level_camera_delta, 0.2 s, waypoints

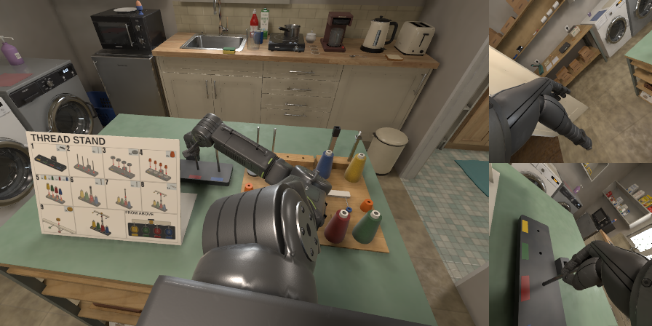R -171 511 616, -1 98 19, -66 -15 74, 0, tips 12 34 103, 20 40 104, 6 48 106, -8 33 49, -17 32 45. L -417 148 -172, 0 100 0, 99 0 -17, 81, tips 13 10 103, 18 -89 104, 3 -90 105, -11 -90 102, -24 -88 86. Base. Head -80 42. Camera 617, 0 67 74, 100 0 0

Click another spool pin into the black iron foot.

R500505500t502505498i499497500m500497499r500500500l500500500 L500500500 B500500500
